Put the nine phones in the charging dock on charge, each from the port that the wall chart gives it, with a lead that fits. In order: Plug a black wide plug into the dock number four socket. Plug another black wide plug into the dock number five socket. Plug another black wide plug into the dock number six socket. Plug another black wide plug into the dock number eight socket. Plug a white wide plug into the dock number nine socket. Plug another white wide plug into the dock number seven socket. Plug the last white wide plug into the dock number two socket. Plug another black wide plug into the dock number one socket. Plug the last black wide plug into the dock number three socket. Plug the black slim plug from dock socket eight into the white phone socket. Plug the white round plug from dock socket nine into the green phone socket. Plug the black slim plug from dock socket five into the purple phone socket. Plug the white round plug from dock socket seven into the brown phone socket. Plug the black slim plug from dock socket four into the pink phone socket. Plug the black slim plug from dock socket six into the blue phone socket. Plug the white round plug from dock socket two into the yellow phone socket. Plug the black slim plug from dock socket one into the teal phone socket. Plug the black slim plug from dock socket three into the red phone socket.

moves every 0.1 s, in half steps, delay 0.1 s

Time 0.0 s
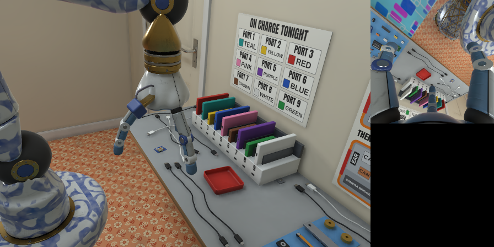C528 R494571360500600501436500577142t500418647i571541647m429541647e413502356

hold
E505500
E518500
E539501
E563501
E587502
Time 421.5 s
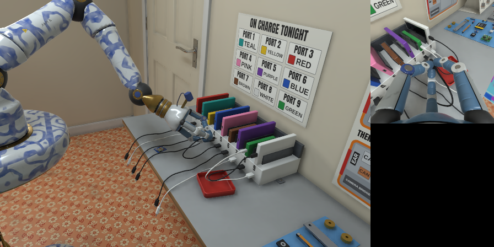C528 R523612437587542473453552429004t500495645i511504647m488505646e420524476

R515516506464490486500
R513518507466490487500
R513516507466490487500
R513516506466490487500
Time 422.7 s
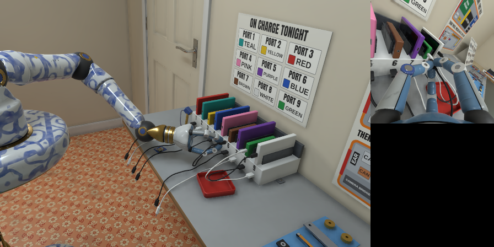C528 R534620442598501478478500402004t500495645i511504647m488505646e412573485

R537506518
R522502512500498500500
R507500504
hold
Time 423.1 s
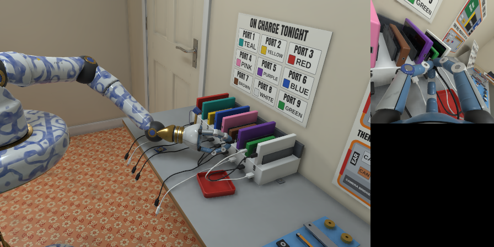C528 R541621445598500478478499402004t500495645i511504647m488505646e417575483

hold
hold
R501500502t500508495i483493491m516493491
R503500503500498500500
R503500503500496500500i483493490
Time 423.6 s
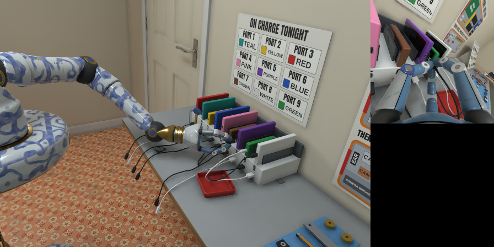C528 R541621445598500479479499402004t500495645i511504647m488505646e417575483

R503498503500496500500
R503498503500496500500
R505500503
R503500503500496500500
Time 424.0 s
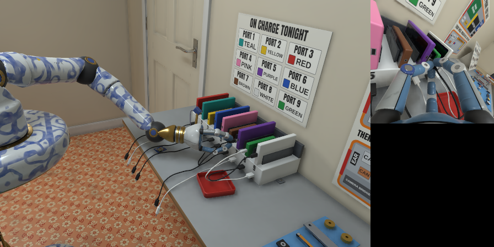C528 R542621446598500482482499402003t500495644i511504647m488505646e417575482

R503500503
R504500501
R504500501
R504500501
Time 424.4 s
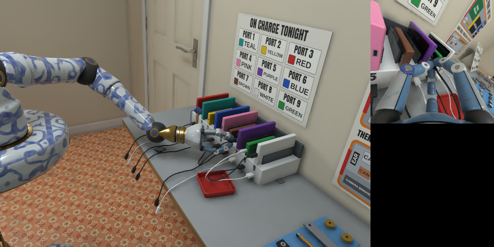C528 R543621447599500483483499401003t500495644i511504647m488505646e418576482

hold
R502502499
R504502499
hold
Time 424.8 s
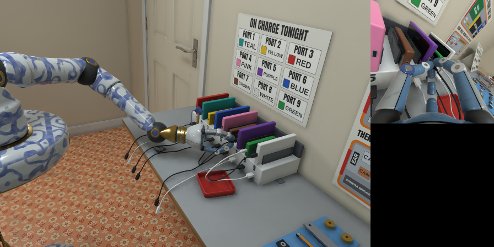C528 R543621447599500483483499401003t500496644i511504647m488505646e418576482

R504500501
hold
R504500501t500507496i483493490m517493490
hold
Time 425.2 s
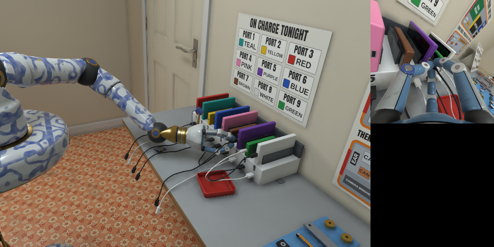C528 R544621447599500483483499401003t500496644i511504647m488505646e419576481

R504500501
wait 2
Rt500508496i481492489m519492489
R503500503t500509495i479491487m521491488
R505500503m521491487
R508498502t500509495
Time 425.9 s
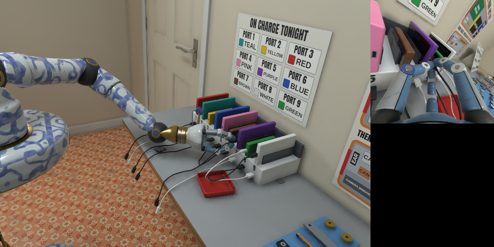C528 R544621447599500483483499401003t500496644i511504647m488505646e419576481

R508498502
R510500503
R510500503
R510500503
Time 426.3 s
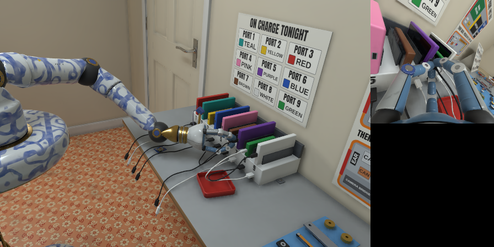C528 R545621447599500483483499401002t500497644i511504647m488505646e419576481

R509500504
hold
R508498502
hold
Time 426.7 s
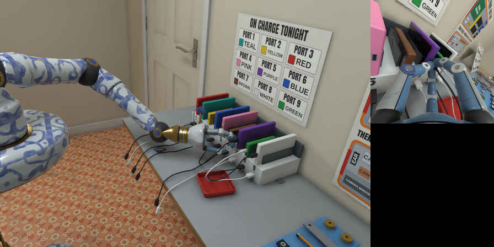C528 R545621448599500483483499401002t500497644i511504647m488505646e420576481

hold
R504500501t500511493i475488482m525488483
R500500500t500512493i476488484m524489484
Rt500504498i491496496m509496496
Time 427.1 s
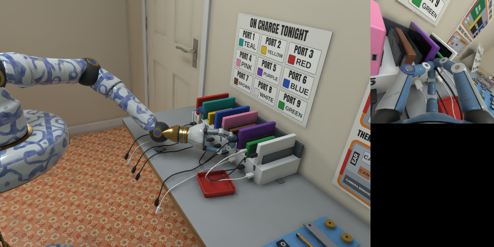C528 R545621448599500483483499401002t500497644i510504646m488505646e420576481

Rt500499500i500501500m500501500
Rt500499500i501501500m499501500
Rt500498500i501501500m499501500
Rt500497500i501501500m498501500
Rt500496500i502501499m498501499
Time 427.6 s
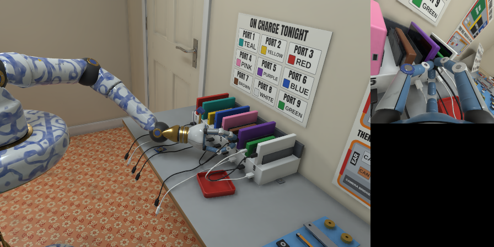C528 R545621448599500483483499401007t500495644i513506647m486506647e420576481

Ri502501499
Ri501501500
Rt500496501i499501500m501500500
Rt500495502m502500501
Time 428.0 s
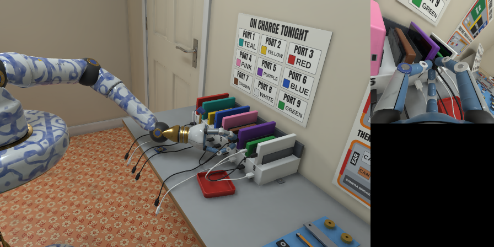C528 R545621448599500483483499401012t500491644i514507647m484507646e420576481

R496500499t500495502
R491500502m502500500
R484498504
R480498505t500496500i502501500m499501499
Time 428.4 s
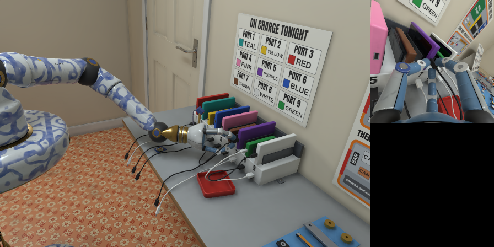C528 R544621448599500483483499401014t500486646i513507647m486508647e419576481

R475500508
R475500510m498501500
R477500508
R480500505
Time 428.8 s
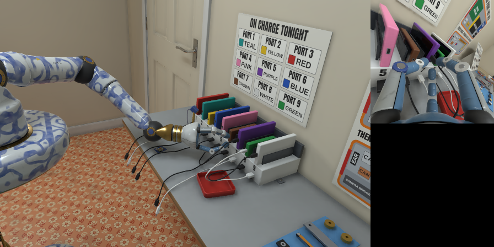C528 R539621450599500483483499401019t500482646i515508647m485508646e415575483

R489500503
hold
R500500500
hold
hold
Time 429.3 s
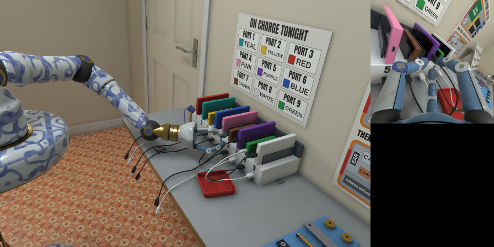C528 R537621450599500483483499401019t500482646i515508647m485508646e413575485

R487490501
R475480502t500497500i503502500m497502500
R467468501
R468458502
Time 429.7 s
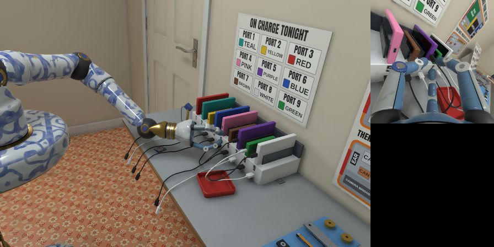C528 R533619450599500484484499401022t500481646i517509647m483509646e410573486

R479446503
R492442500
R499450498
R501460498
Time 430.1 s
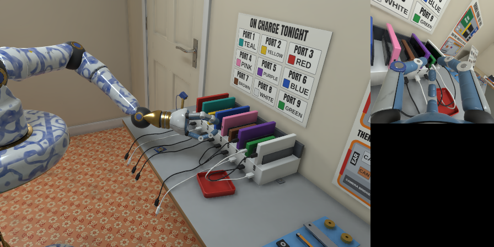C528 R530608451599500484484499401026t500479646i518510647m482510646e405565489

R500478500
R500492500
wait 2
R501500498
R501498490504504499500
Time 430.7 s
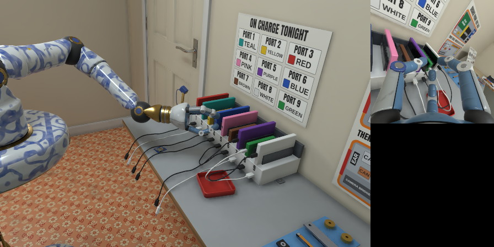C528 R530604451599500483483499401026t500479646i518510647m482510646e405561489

R498496475509510498500
R497496456513516497500
R494496438519524497500e524474494
R490498421526532496500e534462488
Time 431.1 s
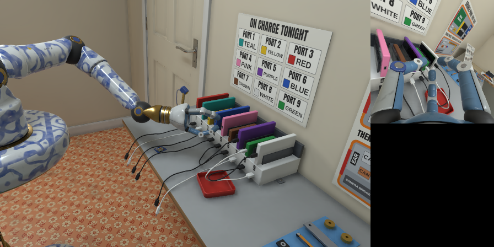C528 R529603445597500477477505403026t500479646i518510647m482510646e406560489

R481500406532538496500e537456485
R472508395536546495500e542450480
R459514388542552497500
R447522389547558496500
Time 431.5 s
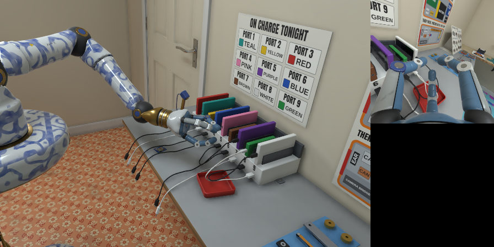C528 R525604426588505453453527416026t500479646i518510647m482510646e414551486

R433532393553562495500
R420544402557566496500e553420450
R411550421561570497500e550420443
R405554446565572498500e549414432
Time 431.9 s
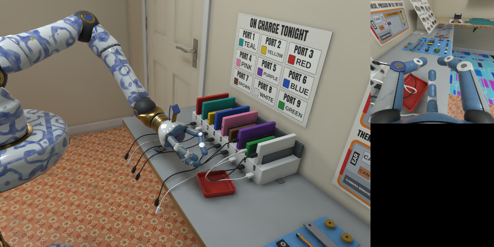C528 R511611403561526425427553458026t500479646i518510647m482510646e424537479

R403556474569572498500e545408423
R409552501572572494500e540408413
R420544528574572493500e531410407
R433532549575572489500e524414403
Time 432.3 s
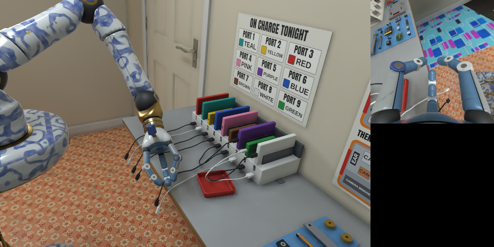C528 R490624397524562425424560525026t500479646i518510647m482510646e432520465

R451520559574574486500e516420401
R465508561573574484500e510430401
R477496556567576483500e505438404
R488488544561578481500e502446407
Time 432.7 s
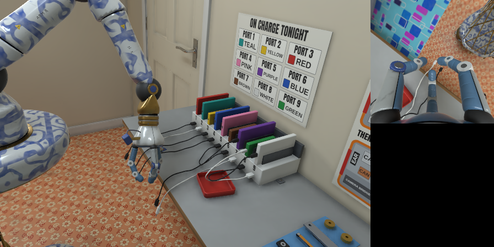C528 R478630409501592460459537584026t500479646i518510647m482510646e435504447

R498484531553580479500e498456413
R505482514546580481500e495464418
R506480500540580482500e493470426
R509478488533578484500e491474433
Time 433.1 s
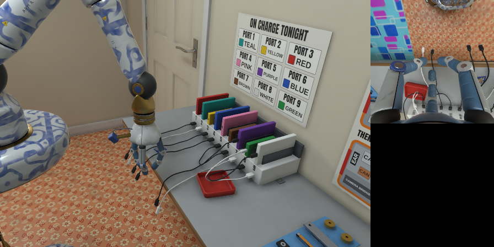C528 R477627417503600496517504598026t500479646i518510647m482510646e434495431

R512478478529572485500e489476439
R512480472524566488500e487480447
R508482469519560491500e487484455
R506482470515552491500e485484463
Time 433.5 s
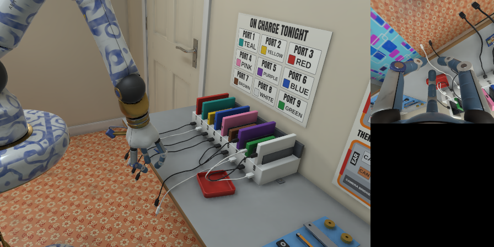C528 R480622414517598511564481574026t500479646i518510647m482510646e432490418

R503484472512546493500e485486469
R500488475510538494500e488490476
R501492480507528496500e490492483
R499494487505518497500
